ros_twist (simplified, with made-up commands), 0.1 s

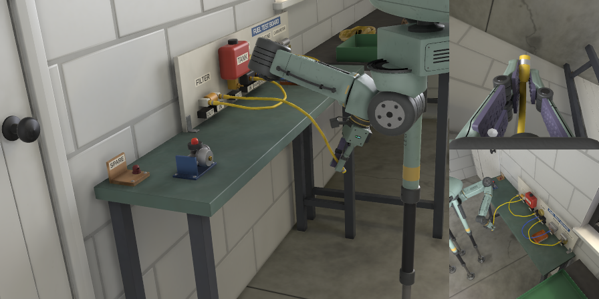R 224 -360 661, 38 -18 -91, 23 97 -10, 11. Base. Camera 865 1191 1361, -17 -92 -35, -97 22 -9

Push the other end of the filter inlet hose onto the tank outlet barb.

twist: {linear: {x: -0.007, y: -0.080, z: 0.168}, angular: {x: -0.43, y: 0.71, z: 0.64}}
gripper: {position: 0.000}
cmd_vel: {linear: {x: 0.000, y: 0.000}, angular: {z: 0.00}}
